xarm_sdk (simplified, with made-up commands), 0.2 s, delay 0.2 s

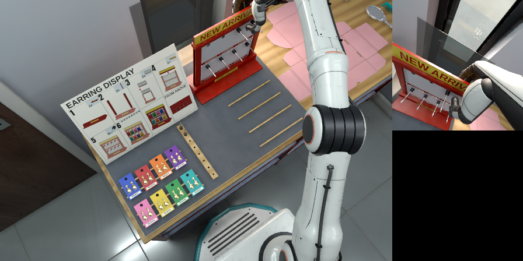R 759 -339 282, 0 12 -99, 100 -5 0, 30, tips 25 39 159, 31 91 175, 6 91 175, -17 94 169, -40 133 153. Base. Camera 259 200 1096, 30 -20 -93, -56 -83 0
arm.set_servo_cartesian([758.8, -339.2, 282.0, -179.9, -7.1, 87.4])
arm.set_gripper_position(190)
arm.move_thumb(24.6, 38.8, 158.6)
arm.move_index(31.4, 90.6, 175.5)
arm.move_middle(5.7, 90.7, 174.6)
arm.move_ring(-17.4, 94.5, 168.7)
arm.move_little(-39.6, 133.3, 152.7)
base.move(0.0, 0.0, 0.0)

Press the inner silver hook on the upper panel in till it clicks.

arm.set_servo_cartesian([760.0, -316.6, 279.6, -180.0, -6.9, 87.1])
arm.set_gripper_position(179)
arm.move_thumb(24.8, 39.2, 158.7)
arm.move_index(29.4, 87.5, 177.5)
arm.move_middle(5.7, 88.7, 177.6)
arm.move_ring(-17.4, 92.9, 172.7)
arm.move_little(-39.3, 132.6, 152.9)
base.move(0.1, -0.1, 0.0)
